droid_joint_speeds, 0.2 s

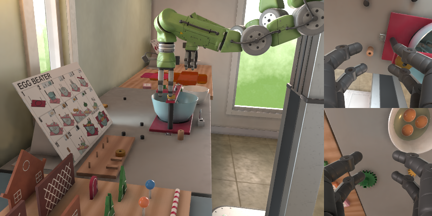R joints 37 -24 76 55 128 137 10, 393 -433 1008, 0 0 -100, 15 99 0, 43, tips 19 -30 146, 18 29 147, -18 30 147, -18 -30 147. L joints -5 -29 82 52 130 134 -127, 456 162 1005, -1 0 -100, 13 -99 0, 45, tips 18 30 146, 18 -31 146, -18 -25 146, -18 25 146. Torso joints 843. Base. Camera 319 1184 1269, 14 -94 -31, -99 -15 3

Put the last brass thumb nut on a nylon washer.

[0.01, -0.02, 0.01, 0.01, 0.00, 0.00, -0.01, 0.65, 0.000, 0.000, 0.000, 0.000, 0.000, 0.000, 0.000, 0.000, 0.000, 0.000, 0.000, 0.000, 0.50, 0.73, -0.71, -0.10, 0.11, -0.13, 1.44, 0.68, 0.000, 0.000, 0.000, 0.000, 0.015, 0.000, 0.000, 0.000, 0.000, 0.000, 0.000, 0.000, 0.000, 0.000, 0.000, 0.00]
